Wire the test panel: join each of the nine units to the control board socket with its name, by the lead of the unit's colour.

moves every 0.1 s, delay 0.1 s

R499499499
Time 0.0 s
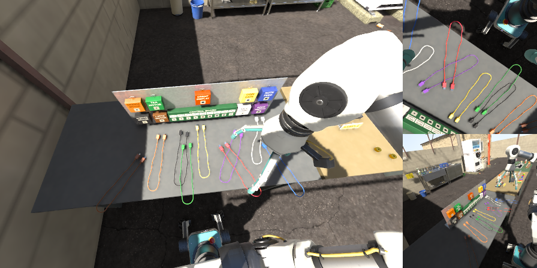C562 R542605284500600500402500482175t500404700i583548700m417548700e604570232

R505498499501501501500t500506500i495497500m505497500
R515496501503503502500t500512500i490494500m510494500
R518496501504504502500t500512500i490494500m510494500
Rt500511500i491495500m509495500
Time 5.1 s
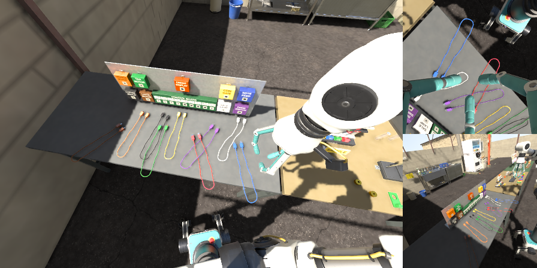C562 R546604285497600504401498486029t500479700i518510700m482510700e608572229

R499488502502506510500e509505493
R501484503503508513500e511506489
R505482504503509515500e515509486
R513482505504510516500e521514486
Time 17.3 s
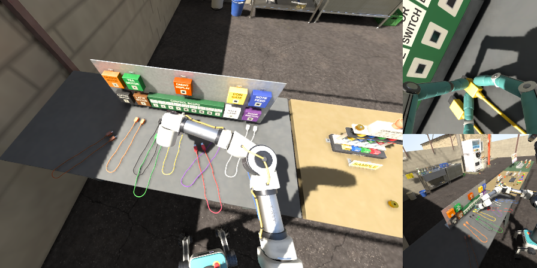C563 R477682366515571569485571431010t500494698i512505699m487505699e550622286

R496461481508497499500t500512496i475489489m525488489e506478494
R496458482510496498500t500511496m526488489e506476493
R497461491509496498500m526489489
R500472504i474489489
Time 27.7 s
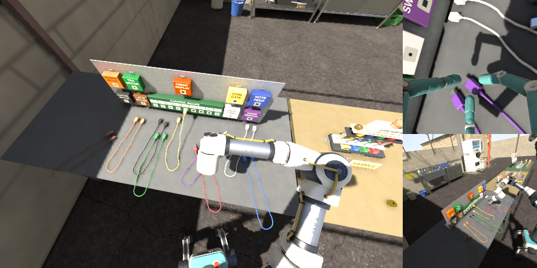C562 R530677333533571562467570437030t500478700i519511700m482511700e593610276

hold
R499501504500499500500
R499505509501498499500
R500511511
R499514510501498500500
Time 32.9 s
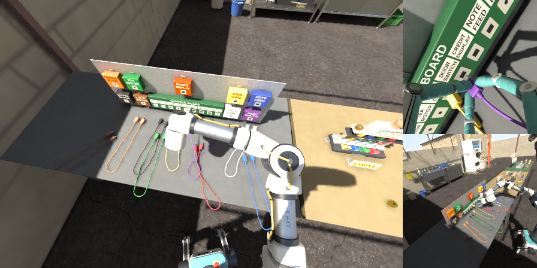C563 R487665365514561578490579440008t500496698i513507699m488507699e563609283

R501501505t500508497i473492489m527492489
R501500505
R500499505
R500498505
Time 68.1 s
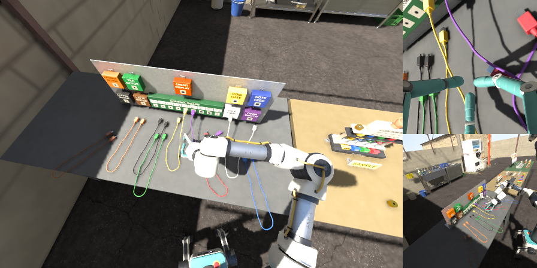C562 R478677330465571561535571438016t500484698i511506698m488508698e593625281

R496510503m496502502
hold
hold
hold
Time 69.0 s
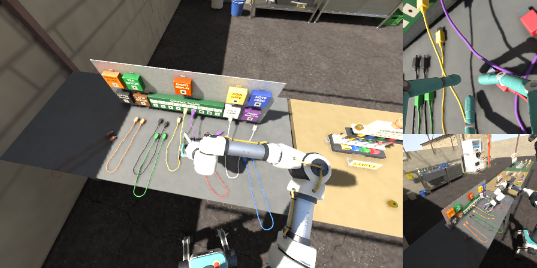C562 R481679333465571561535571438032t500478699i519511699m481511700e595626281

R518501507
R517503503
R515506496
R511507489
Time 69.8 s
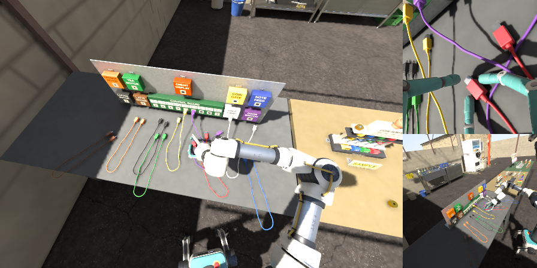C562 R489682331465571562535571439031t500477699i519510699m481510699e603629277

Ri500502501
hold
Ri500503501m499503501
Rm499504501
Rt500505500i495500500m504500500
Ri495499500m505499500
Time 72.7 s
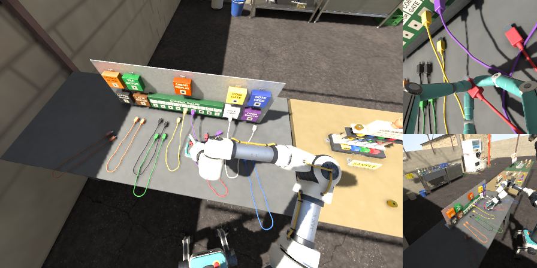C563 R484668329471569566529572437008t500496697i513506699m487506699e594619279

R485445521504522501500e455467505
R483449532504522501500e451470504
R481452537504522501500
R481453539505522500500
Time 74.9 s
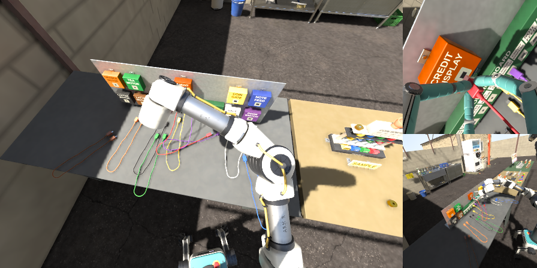C563 R477630368511562578492579439008t500496697i513506699m487506699e550601279

R500499505
R500499504
R500499504
R501499505
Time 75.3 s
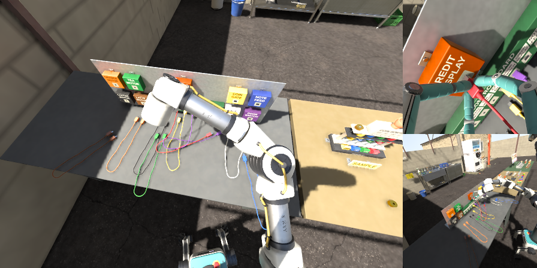C563 R477630370511562578493578438008t500497697i513506699m487506699e550602279

R501499506
R502499506
R503500507i477487490m523488490
R503500508
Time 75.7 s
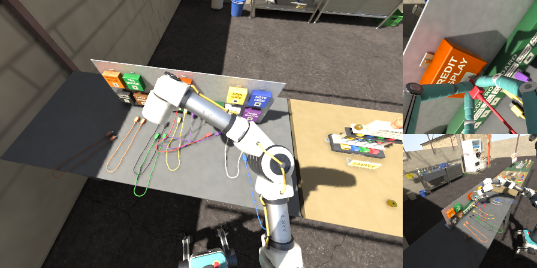C562 R477630372511562578493578438007t500499696i512507699m487507699e550602280

R504501509
R503501509
hold
R503501507t500507498m524489490
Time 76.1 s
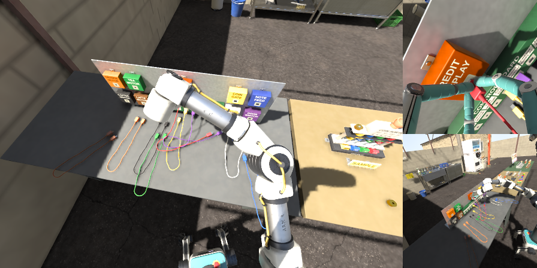C562 R478630374511562578493578438007t500501695i512506699m487506699e550603281

hold
Rt500505499i476487490
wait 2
R502501503t500502499i488494496m513495496
R501500501t500500499i500500501m500500501
R500499500t500499500i501500500m499500500
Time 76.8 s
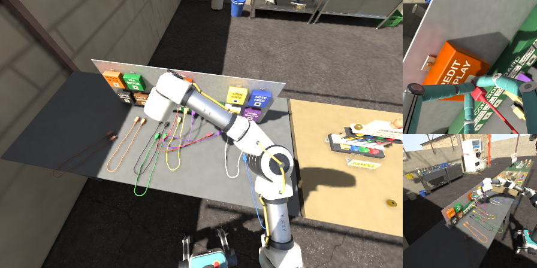C562 R478630374511562578493578438008t500501695i513507699m487507699e550603280

R499499499t500498501i501501500m499501500
Rt500497501i502501499m499501499
R498498496501500500500t500496500i502502499m499501499
R498501492505501499500t500485502i507504500m494505500
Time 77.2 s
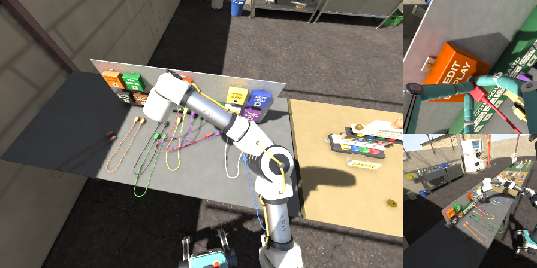C563 R478630373511562578493578438012t500498696i515508699m484508699e550602279

R497504486511501499500t500483503i505504501
R496508481515502498500t500486503i502502501m497503501
R495509479517502498500t500493501m501500500
R495509480517503498500t500497501m502499500
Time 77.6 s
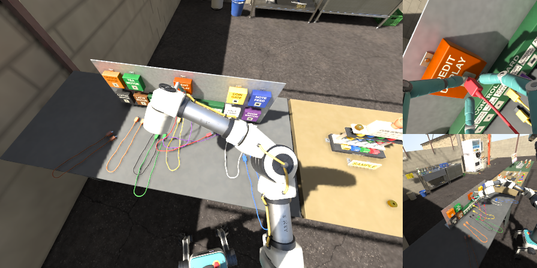C563 R477631370513552584493585448031t500481699i520511700m479512700e552602279

R495508482515502498500
R496505488510502499500t500499501m501499500
R498502493505501499500
hold
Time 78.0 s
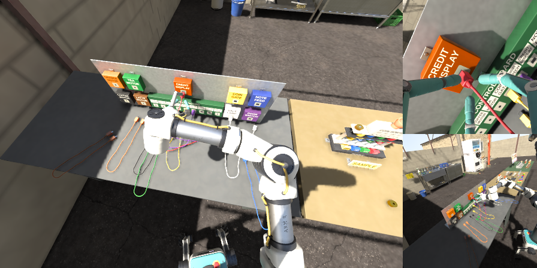C562 R476633365516537591493593463030t500479700i519511700m481511699e552601279

hold
hold
R500501498505500499500t500503500i497498500m502499500
R500503498511500498500t500506500i496497500m504498500e498500500
R500505497516500497500i495497500m504498500
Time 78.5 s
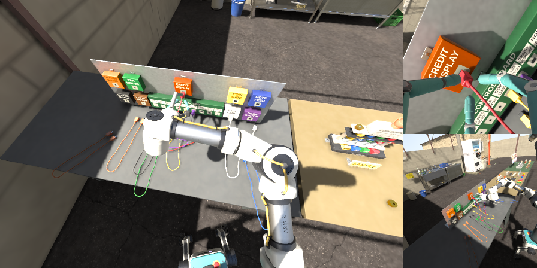C562 R476633365516535592494594466027t500480700i517510700m482510699e552601279

R500504497516500497500t500506500i495497500m504498500
R500503497512500497500t500506500i495498500m504498500
R500501499t500506500i495498500m504498500
Rt500506500i495497500m504497500
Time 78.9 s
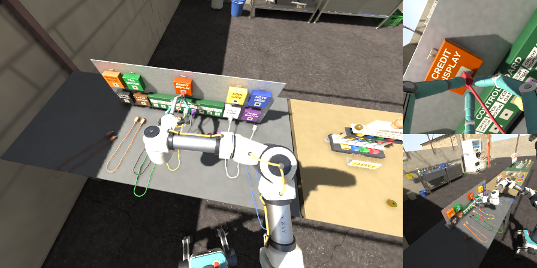C562 R477634365517519597497598482013t500488700i511507700m487508699e551601279

Rt500506500i496497500m504497500
Rt500501500i496497500m504497500
R499499500i495497500m504498500
Rt500499499i495497500m500500499
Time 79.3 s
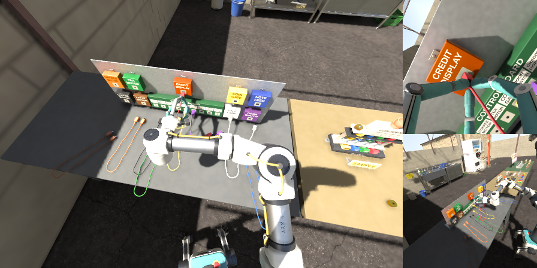C562 R476634365517518597497598483004t500491700i507503700m491504700e551601279

R499497501t500507498i495497498m505498498
R499496501t500512496i489495494m511494495
R499496502t500515495i485492492m516491494
R500497503
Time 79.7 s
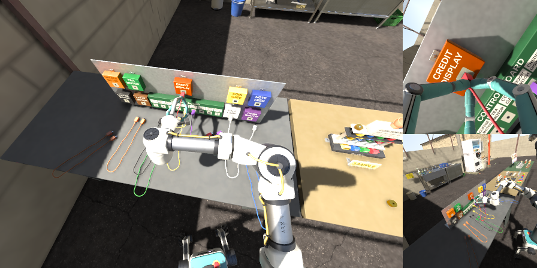C562 R476633366517518597497598482002t500494699i505504699m492505699e551601279

R501498506
R502498508
R504499510t500511496
R505500512
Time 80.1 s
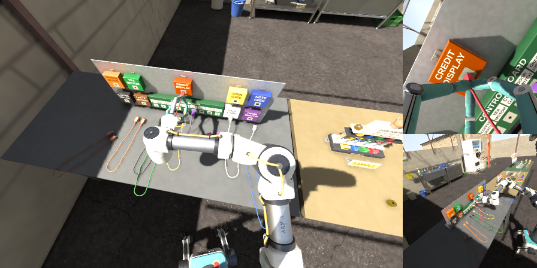C562 R476632367517518597498598482001t500496698i505504699m492506699e551601280

R506501514
R506501515
R507501517
hold
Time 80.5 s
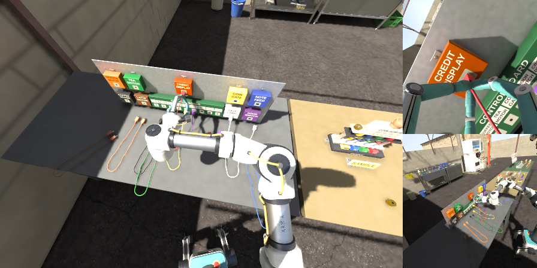C562 R477633369516518597498598482001t500495698i505504698m492506699e552602281

hold
hold
R504501508t500508497i488492495m512492495
R502500504t500499499i498498498m503497498
R501499501t500488501i509504501m493503500
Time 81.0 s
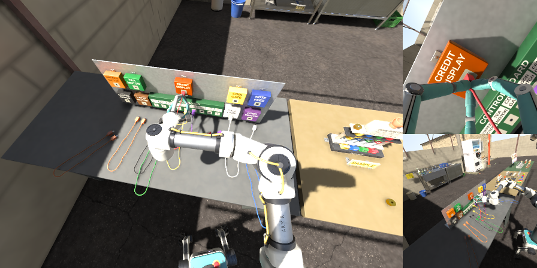C562 R477633369516518597498598482002t500495698i506504698m492506699e552602281

R500498499t500484501i513507501m490505501
R500497498t500483502i513508502m489506502
R499496496500501501500t500493501i507504501m491505502
R497489492499503502500t500499500i501501500m498501500
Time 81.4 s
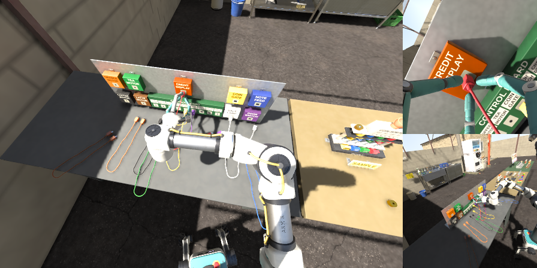C562 R477632368517518597497598482030t500478699i518511699m482510699e551601279

R496483488497506503500
R501477482494511504500t500501500
R508479475492515505500
R518493474490517507500
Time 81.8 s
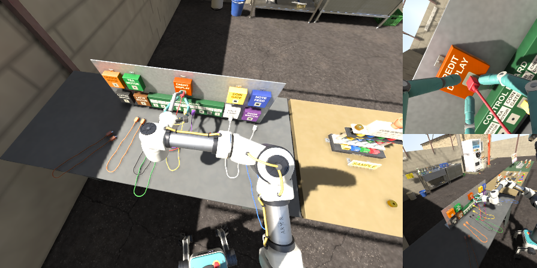C563 R477628364524523594492597479031t500478699i519511699m481511699e547598277

R524512474490518507500e491498498
R527528478490519508500e492497497
R527535480490519507500e490494495
R527535480490519507500e491495496
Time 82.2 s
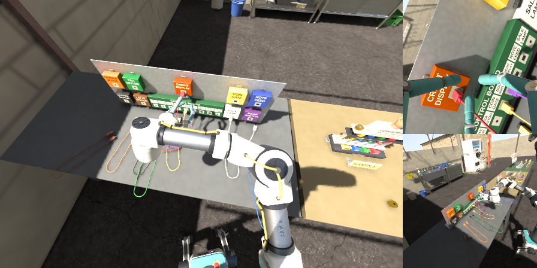C563 R487632355540536584479593471030t500478700i519511699m481511699e545596275

R527536480489519508500e492495496
R527538482489519508500e494498498
R527537482489519508500e495499499
R526537482489519508500e499505503
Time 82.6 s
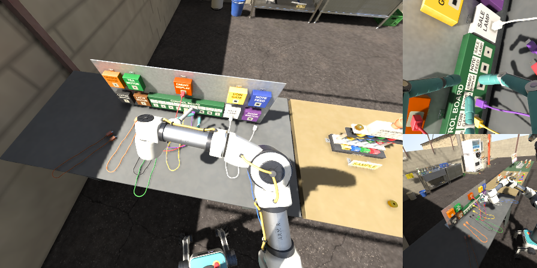C563 R497646348553549569464587466030t500478700i519511699m481511699e543594274

R526539483489519508500e500509506
R522542487489519508500e500515509
R517543491490518507500e496520512
R511541496491517507500e490520510
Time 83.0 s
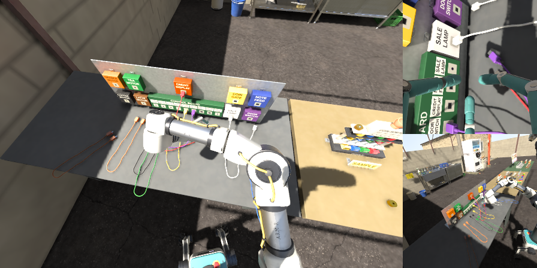C563 R506661342561562550449579465030t500478700i519511699m481511699e543597276

R506538499492514506500
R503530502494511505500
R501521501496508503500
R501512500497505502500
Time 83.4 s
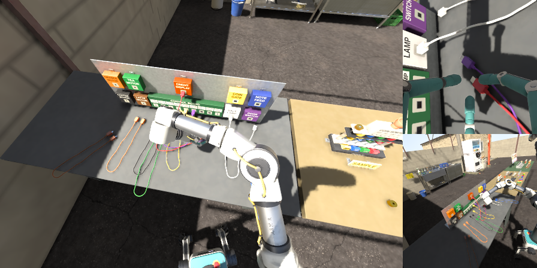C563 R508674341563569534438572468030t500478700i519511699m481511699e541603279

hold
hold
hold
hold
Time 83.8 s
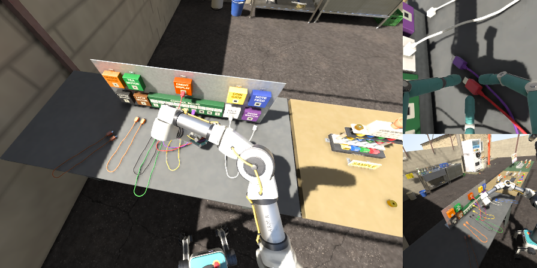C563 R508676341564571531437570468030t500478700i519511699m481511699e541604279

R499499499
R500500501501499500500
R503503505501497500500
R506507508501495500500
R507510509501495500500
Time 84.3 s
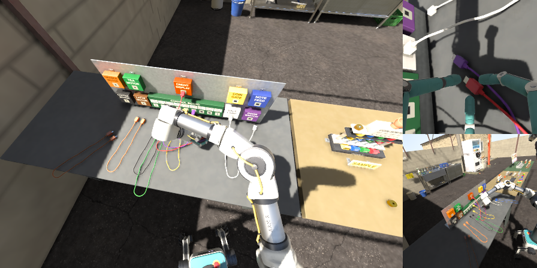C562 R509677343563571533437571467030t500478700i519511699m481511699e542605280

R503511509500496500500
R499510509
R496508509
R495507508
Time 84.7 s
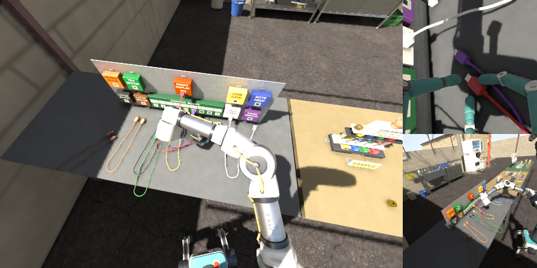C563 R510681346561571535438571465030t500478700i519511699m481511699e542607281

R496505505
hold
hold
hold
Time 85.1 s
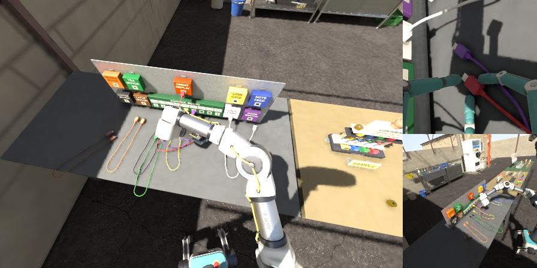C562 R509683348561571535439571465029t500478700i519510699m482510699e541608281

Rt500503500i498500501m501500501
Rt500505500i496499501m503499501
Rt500505500
Rt500505500i495498500m504498500
